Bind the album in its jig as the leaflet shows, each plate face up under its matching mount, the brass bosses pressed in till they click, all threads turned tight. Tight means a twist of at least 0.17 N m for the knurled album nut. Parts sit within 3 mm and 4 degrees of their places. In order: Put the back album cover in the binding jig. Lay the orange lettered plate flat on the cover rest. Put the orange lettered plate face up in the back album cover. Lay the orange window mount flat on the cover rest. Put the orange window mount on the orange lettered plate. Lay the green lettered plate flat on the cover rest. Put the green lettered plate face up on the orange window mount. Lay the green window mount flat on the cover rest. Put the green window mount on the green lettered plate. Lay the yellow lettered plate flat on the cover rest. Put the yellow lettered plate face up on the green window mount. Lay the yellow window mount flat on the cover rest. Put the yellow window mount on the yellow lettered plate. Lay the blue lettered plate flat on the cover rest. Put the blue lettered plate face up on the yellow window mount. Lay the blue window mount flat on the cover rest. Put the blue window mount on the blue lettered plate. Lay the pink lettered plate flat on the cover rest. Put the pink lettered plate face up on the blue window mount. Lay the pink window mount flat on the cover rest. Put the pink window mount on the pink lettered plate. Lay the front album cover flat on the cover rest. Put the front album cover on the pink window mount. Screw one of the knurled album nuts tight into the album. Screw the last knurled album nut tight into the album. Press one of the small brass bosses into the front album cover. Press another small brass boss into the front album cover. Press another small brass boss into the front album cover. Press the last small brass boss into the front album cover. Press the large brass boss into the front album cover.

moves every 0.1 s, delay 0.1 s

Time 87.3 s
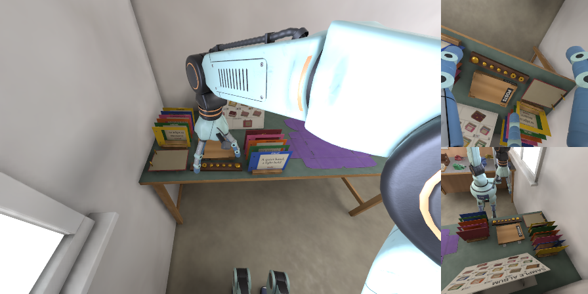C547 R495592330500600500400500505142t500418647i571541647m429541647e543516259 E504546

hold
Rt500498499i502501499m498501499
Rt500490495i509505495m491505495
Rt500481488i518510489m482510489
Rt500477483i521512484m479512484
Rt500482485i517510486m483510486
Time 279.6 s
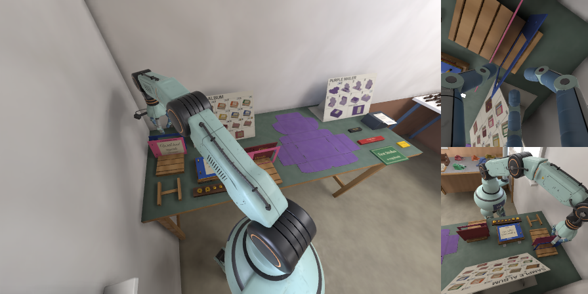C550 R422636397501600498481502598037t500468647i520512647m479512647e480565334 E457550

Rt500504499i494496498m507496498
Rt500513494i481489490m519489490
Rt500506498i494497497m506496497
R501501500t500513496i489494494m511494494
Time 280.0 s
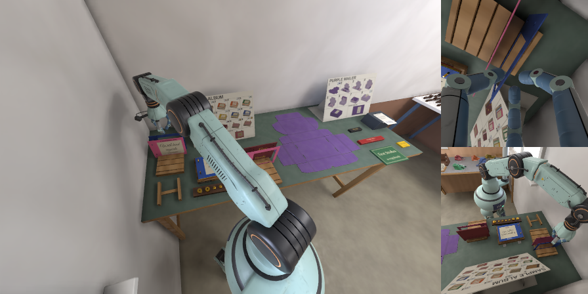C550 R422637397500600499481501598009t500481643i508505641m492505641e480564334 E457550

R501507500t500497503i511506505m489506505
R501513499501500500500
R501516499502500500500i511506505
R501516499m495503502
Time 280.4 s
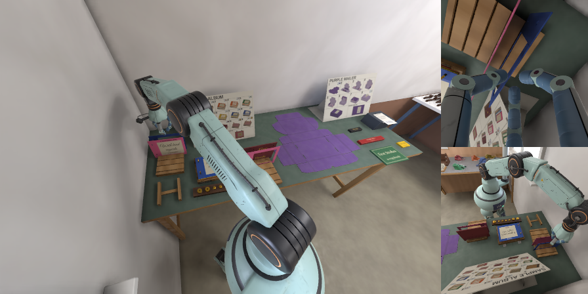C550 R422641397500600500481500598025t500479646i517510646m483510646e480564333 E457550

R501515499
R500513500
hold
R500502500
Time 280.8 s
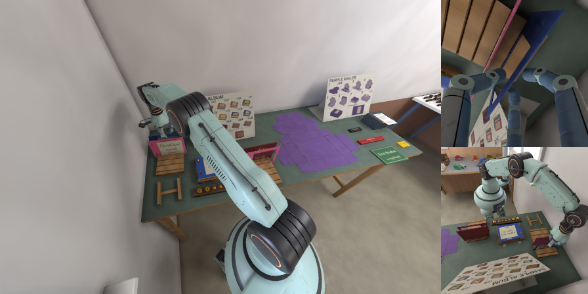C550 R423647396500600501481499598028t500478646i519511646m481511647e480565334 E457550

hold
hold
Rt500505500i496498500m504498500
hold
Rt500505500i496498500m505497500
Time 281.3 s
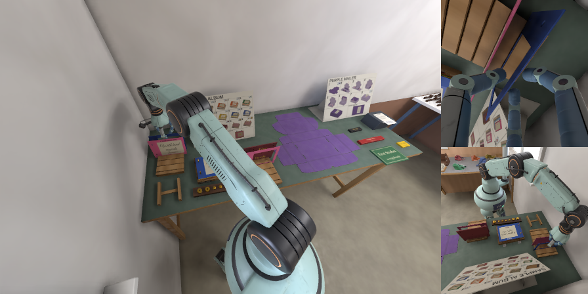C550 R423647396500600501481499598026t500479646i518510646m482511647e480565334 E457550

Rt500505500i496498500m505497500
Rt500505500i496498500m505497500
Rt500505500i496498500m505497500
Rt500505500i496498500m505497500
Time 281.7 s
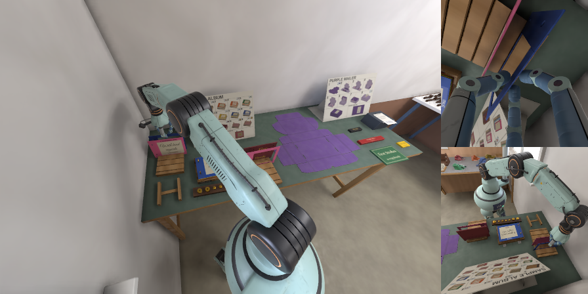C550 R423647396500600501481499598013t500486647i514508647m487507647e480565334 E457550

Rt500505500i496497500m505497500
Rt500499500i496497500m505497500
Rt500499500i496497500m501499500
Ri495497500m500500499
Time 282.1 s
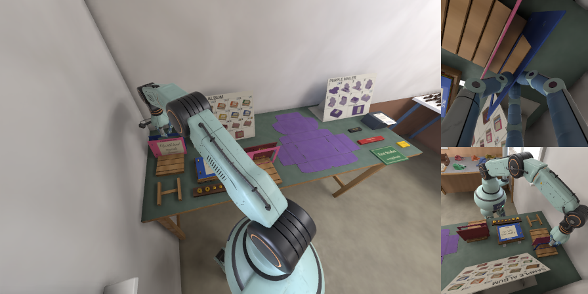C550 R423646396500600501481499598005t500489647i509505647m492505648e480565334 E457550

Rt500502500m502499499
Rt500507497i494497496m509495496
Rt500511494i488493491m515491491
R500498500t500514492i484491488m518489488
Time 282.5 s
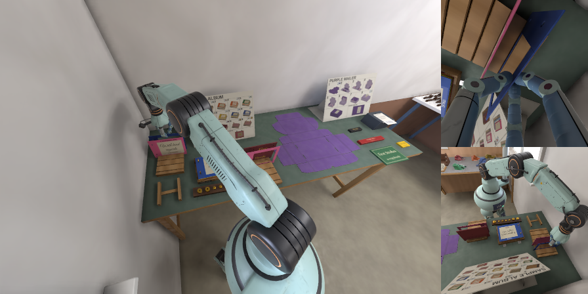C550 R423647396500600501481499598001t500489647i506504647m494504647e480565334 E457550

R500488500i485491489
R500476500i485491489m517490488
R500464498502500501500
R500454495504500501500
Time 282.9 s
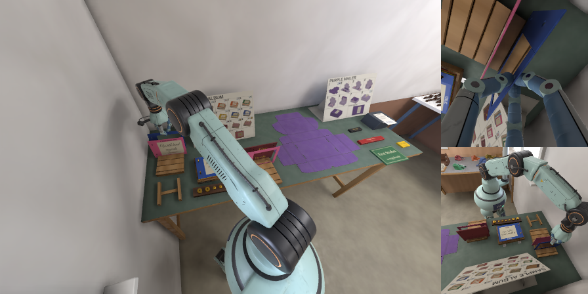C550 R423639396500600501481499598000t500490646i506503646m495503646e481560332 E457550

R501446492506500501500
R502444491506499500500
R503445488507495500500
R503450483509488500500
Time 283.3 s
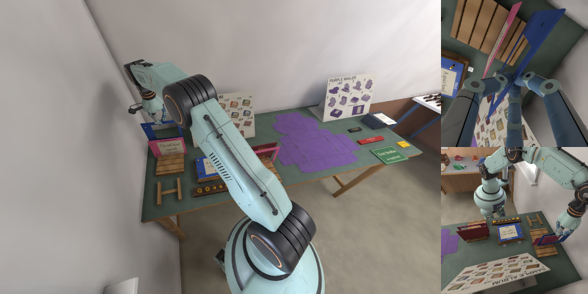C550 R423619394498600509480491598000t500490646i506503646m495503646e484549326 E457550

R504470474510474498500
R505493467511462494500
R505503464512457491500
R506505463512456490500
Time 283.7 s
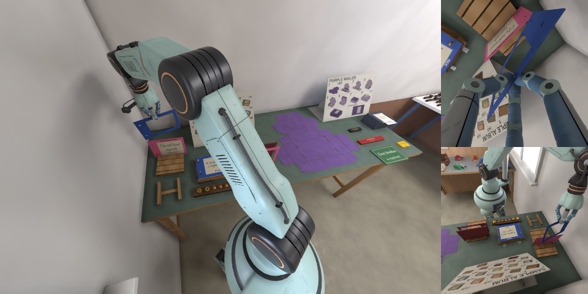C550 R425606381495597525439477576000t500490646i506503646m495503646e494527308 E457550

R506505464512457488500
R506506464513457486500
R506509464513458485500
R506512464513459484500
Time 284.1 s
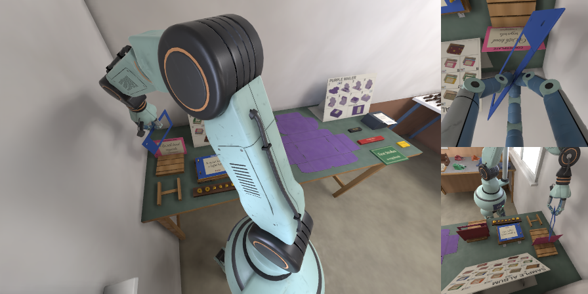C550 R428608366490591540403483516000t500490646i506503646m495503646e502518295 E457550

R506517464514460482500
R506521464514462481500
R506526463515462478500
R506528465515463477500
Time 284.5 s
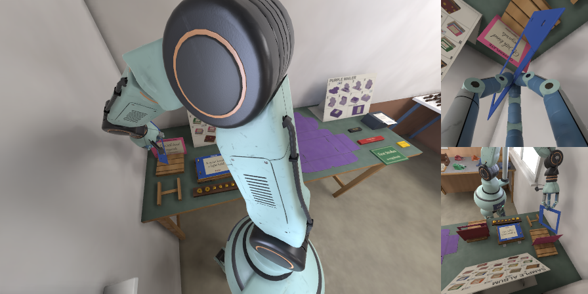C550 R431616350486584553411513456000t500490646i506503646m495503646e505515288 E457550

R506532464515463476500
R506534464516465475500
R506535464516466474500
R505536464517467473500
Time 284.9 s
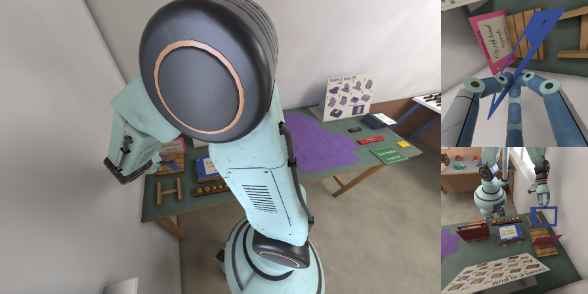C550 R434631334483575565459554427000t500490646i506503646m495503646e497518284 E457550

R505537468516471474500
R505539472514475476500
R503533483508485486500
R501526492504493494500
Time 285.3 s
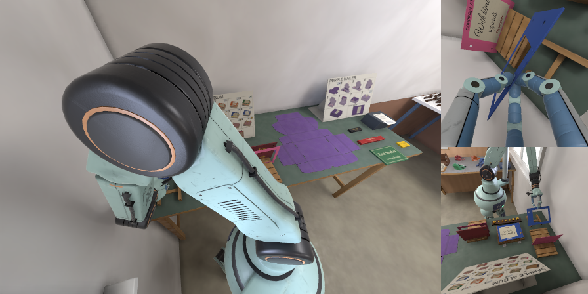C550 R436645322481566573509575435000t500490646i506503646m495503646e484525279 E457550

R501514498
hold
hold
hold
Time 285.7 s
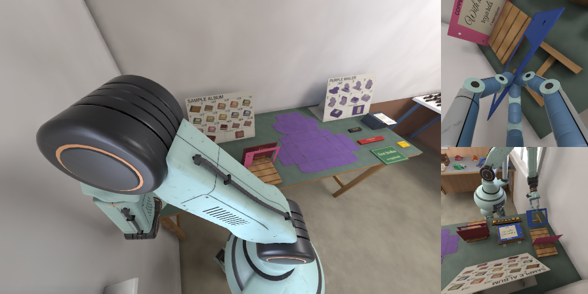C550 R437652320480564574517577438000t500490646i506503646m495503646e477530278 E457550

R501506495t500511494i486492491m515491490
R502513489t500510495i488494492m513492491
R502516486t500508496i490495494m512493493
R503516487i491495494m511494493
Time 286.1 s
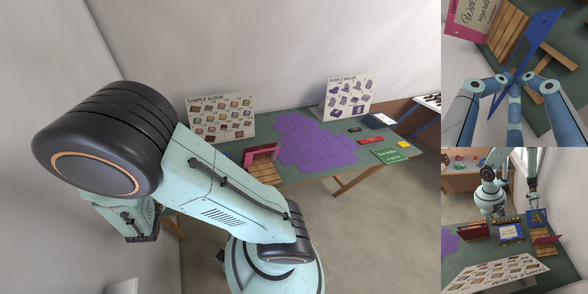C550 R437655317480564574517577438000t500490646i506503646m495503646e473533276 E457550

R503518489t500507497i491495495m510494494
R503519490i492496495m509494495
R502519491t500506497
R502519492
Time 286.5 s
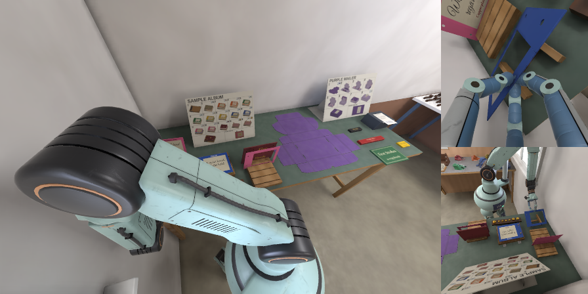C550 R439662313480564574517577438000t500490646i507504646m495504647e468538273 E457550

R502520494i493496496m508494495
R501521495
R501520496m508494495
R501517497
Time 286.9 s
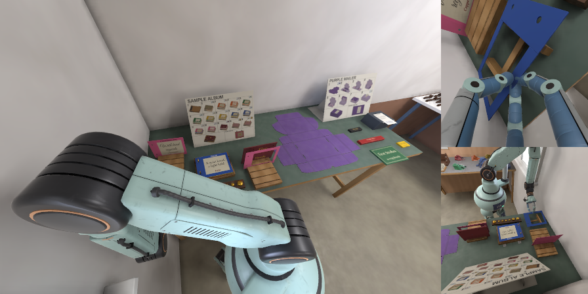C550 R439672310480564574517577438001t500490646i507505647m495505647e460548270 E457550

R500510499t500506498
hold
hold
hold
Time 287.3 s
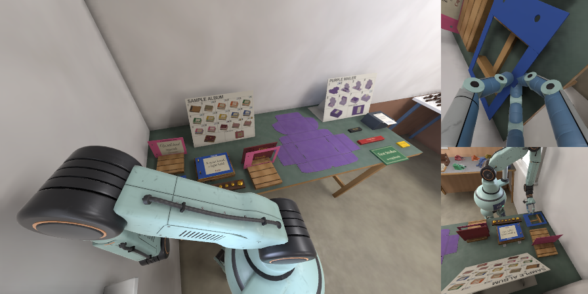C550 R439676309480564574517577439002t500490646i507506647m495506648e459550270 E457550

Ri493494495
Rt500502498i497496496m503495496
Rt500496499i504500498m495500498
Rt500491500i509503499m489503499
Rt500491501i510504500m488504500
Rt500493501i509504501m490504500
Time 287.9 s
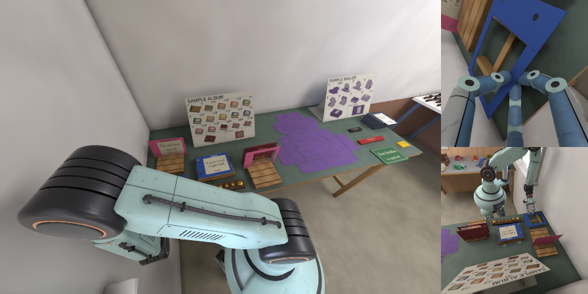C550 R439676309480564574517577438017t500482646i514508646m487508646e459550270 E457550

Rt500498501i504502501m496502501
Ri501500500m499500500
R501500498t500501500
R502502493
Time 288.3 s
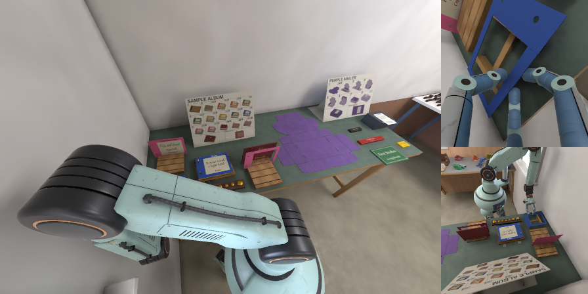C550 R439676309480564574517577438025t500480647i518510647m482510647e459550270 E457550

R503502488
R503494486
R503485486
R503482490
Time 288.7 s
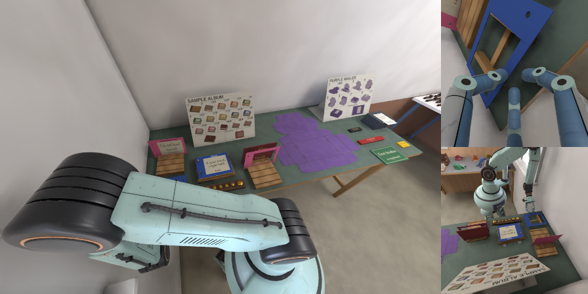C550 R441674304480564574517577438024t500480647i518510646m482510647e460549267 E457550

R502483495
R500490499
R500496500
R500500500500500499500
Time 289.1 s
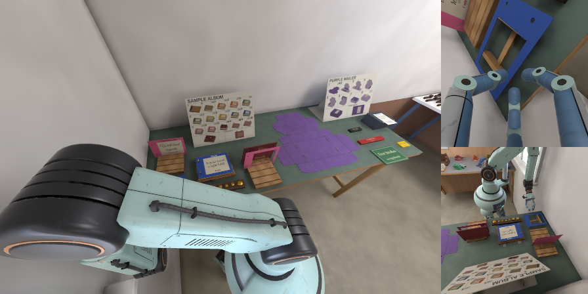C550 R441668302480564574517577438024t500480647i518510646m482510647e464543265 E457550

hold
hold
R500497502496506507500t500494500i505503500m495503500
R499493505491514514500t500482500i515509500m485509500
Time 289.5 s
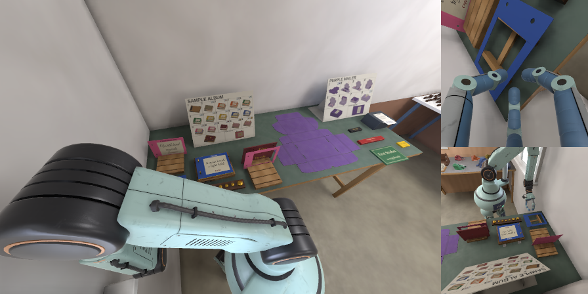C550 R442668302480565574515576437024t500480647i518510646m482510647e464543265 E457550

R499490509487522521500t500471500i525514500m475515500
R499488511484528526500t500465500i531518500m469518500
R499486512482532527500t500463500i534520500m466520500
R498485512482534526500t500465499i533520498m466520498
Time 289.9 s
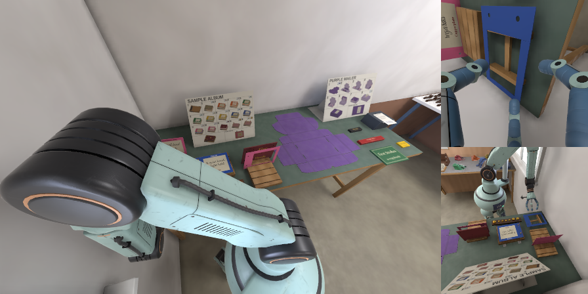C550 R441664306482573565467558426089t500446647i545526647m455526647e470535271 E457550

R498485512482536525500t500463489i534520489m466520489
R499487512483537523500t500469485i529517485m471517485
R499488512484537521500t500482488m481511487
R499490512484537520500t500491492
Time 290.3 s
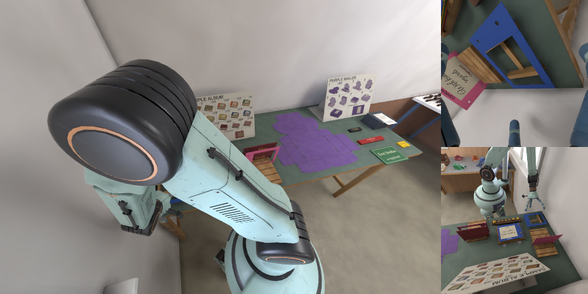C550 R440658311486585551412513455142t500400635i587551635m413550636e483525281 E457550

R498493512484539518500t500496497
R498496511485540517500
R498500512486540515500t500499499
R499504512486540513500
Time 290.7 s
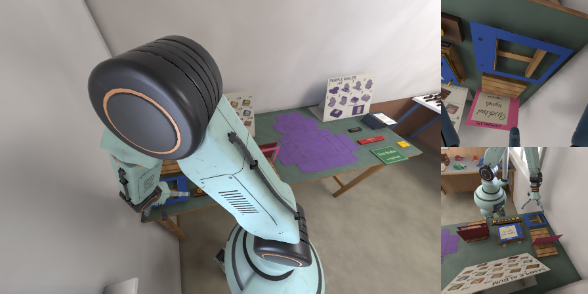C550 R440656315489592539401485508142t500396632i590552633m409552632e488523285 E457550

R499508511486541512500
R499510511486542511500
R499512512487543508500
R499512512488544506500
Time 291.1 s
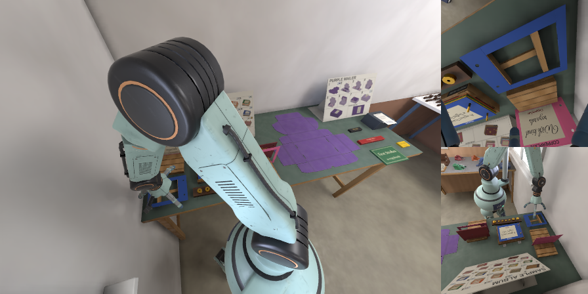C550 R439660321494597522437480575142t500396631i590552633m409552632e486526293 E457550

R498512512488544505500
R499513511488544504500
R499514511489543502500
R499516510491540500500
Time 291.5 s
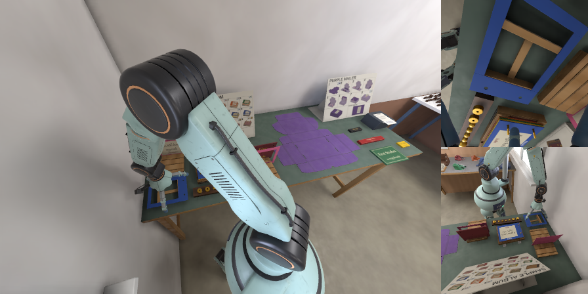C550 R438666326499600506500494600142t500396631i590552633m409552632e483532301 E457550

R499520506494526500500
R500521503497511500500
R500514501
R500505500
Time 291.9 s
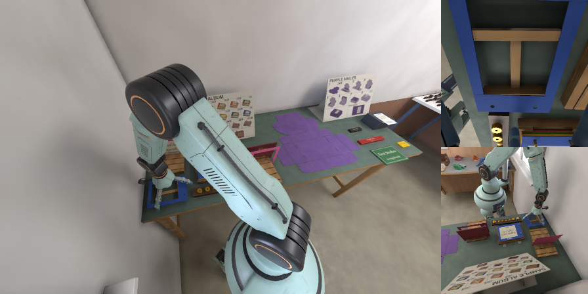C550 R438674327500600500526500597142t500396631i590552633m409552632e479538306 E457550

hold
hold
R500504500500501500500t500507506i496497503m505497503
R501509500t500513510i490494507m510494507
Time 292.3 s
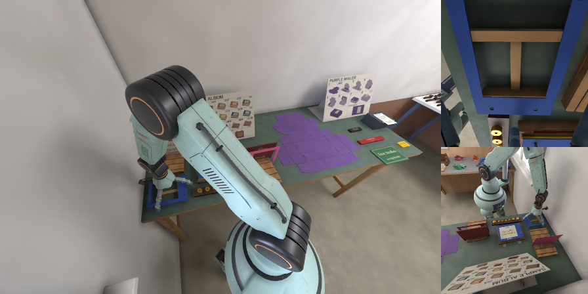C550 R438675327500600500526500597142t500397633i590552633m410552633e478538306 E457550

R501510500500501500500t500513509i490494507m510494507
R500508500t500513508i492495506m510494508
R500504500t500510506i490494507m510494507
Rt500505503i493496505m507496505
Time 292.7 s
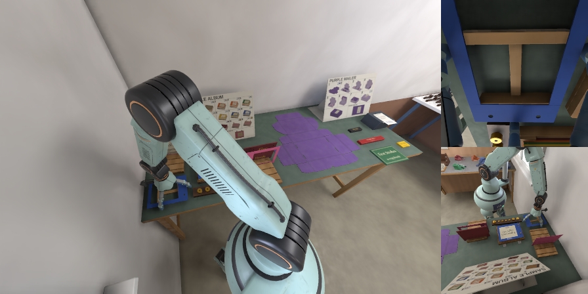C550 R438678327500600500527500596142t500412643i580546640m421546641e477540307 E457550

Rt500498498i497498501m501499500
R500501500t500499499i496497502m501500500
Rt500500499i497497501
Rt500505502i496496503m504498502
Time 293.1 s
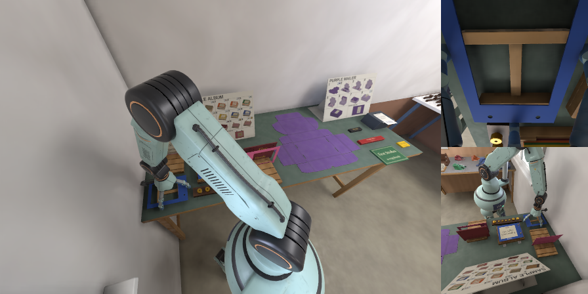C550 R438678327500600500527500596142t500411642i578545641m423544642e477540307 E457550

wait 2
R500487500500498500500
R501474501500494500500i495496503
R504468503500478500500
R508468505500462500500
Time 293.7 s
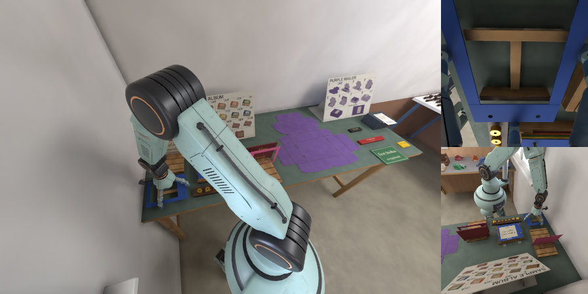C550 R439672327500600500522500597142t500412643i578545641m424544643e480537306 E457550

R509469506499454500500
R509472506499452499500
R510473506500452499500
R511473507500452500500
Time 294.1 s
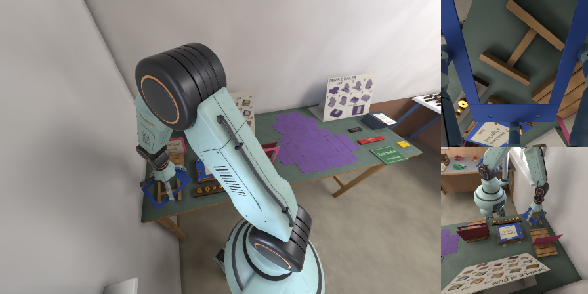C550 R442659330500600500458500591142t500413643i578545642m424544643e489528303 E457550

R515476510499451500500i496496502m502498501
R520480513499451500500
R526484517500451500500
R531488520500452500500
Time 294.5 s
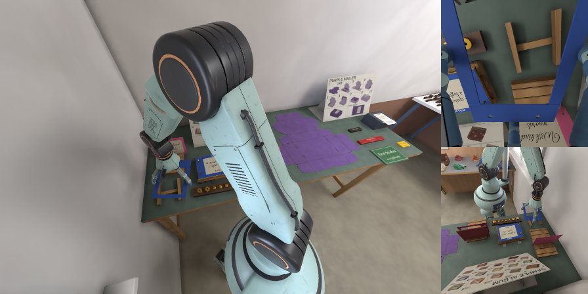C550 R451647335499600499405499530142t500412643i578545641m424543643e500521301 E457550

R538493524500451499500
R543497527500452499500
R547501530500452500500
R549505531500452500500
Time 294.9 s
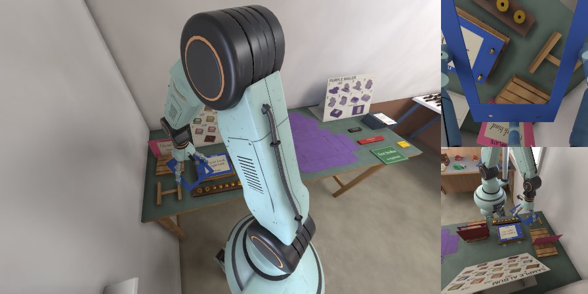C550 R468645346500600499410499457142t500412643i578545641m424543643e508519304 E457550

R548514530500454499500t500505502i497496502m502499501
R546524529501459499500
R540535525501467500500
R533541521500475500500
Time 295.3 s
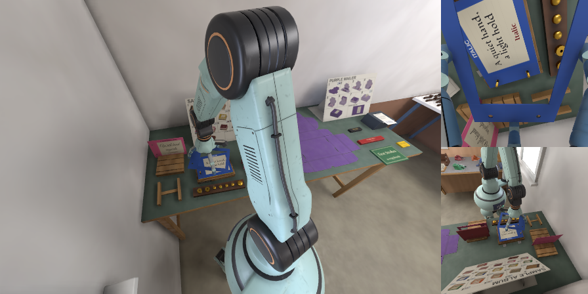C550 R488652360500600499455499411142t500413643i579545641m424543643e512523315 E457550

R524537515500484499500
R514526508501492499500
R506514503
R501505500
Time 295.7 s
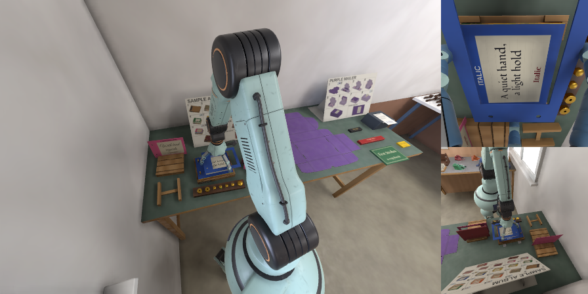C550 R497666365501600498475499403142t500413643i579545641m424543643e512530325 E457550

R500501500501500500500
hold
hold
R493500498
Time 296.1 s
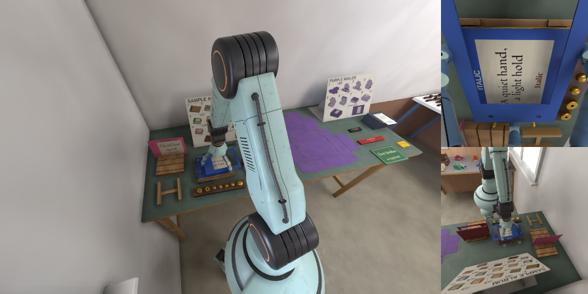C550 R497667366501600499475499403142t500413643i579545641m424543643e512530325 E457550

R486500497
R482500496
R482501496
R484502496501500501500
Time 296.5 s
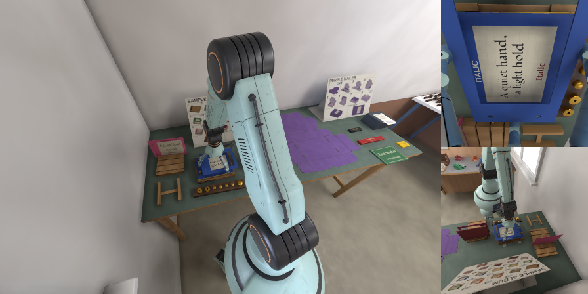C550 R491667364501600499475500403142t500413643i579545641m424543643e508530324 E457550

R487502497
R493501498
hold
hold
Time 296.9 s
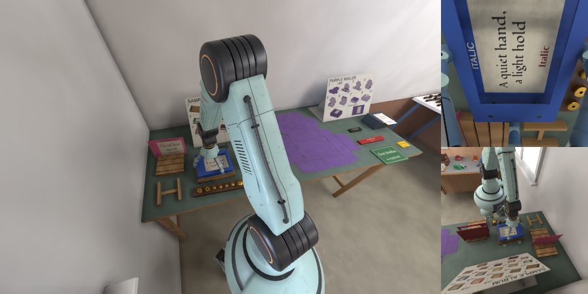C550 R487667363500600500475500403142t500413643i579545641m424543643e506531323 E457550

R500500500
hold
R500502500
R500505500
R500506501
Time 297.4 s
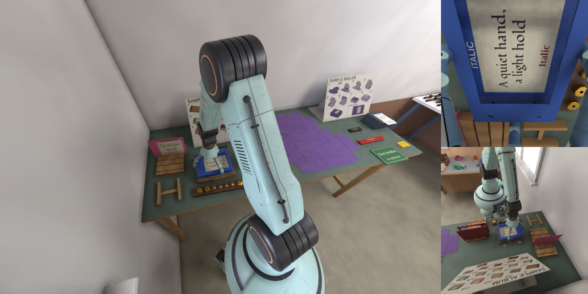C550 R487668363500600500475500403142t500413643i579545641m424543643e506531323 E457550

R500505501
R500505500
R500505500
R500506500t501504502i495497503m501499501
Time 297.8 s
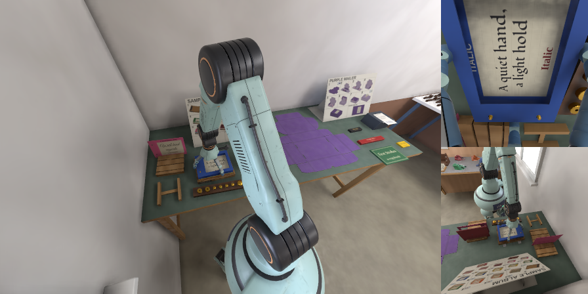C550 R487671363500600500475500403142t500413643i579545641m424543643e505533325 E457550

R500506500
R500505500
R500505500
R501504500
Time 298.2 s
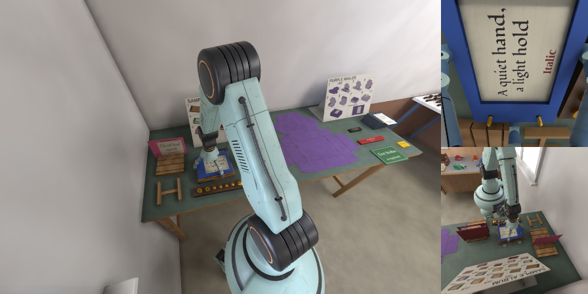C550 R487673363500600500475500403142t500413643i578546641m423544643e505534327 E457550

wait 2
Ri497496503
Rt500501500i499498501m501500500
Rt500499500i500500499m499500500
Rt500497498i502501498m497502498
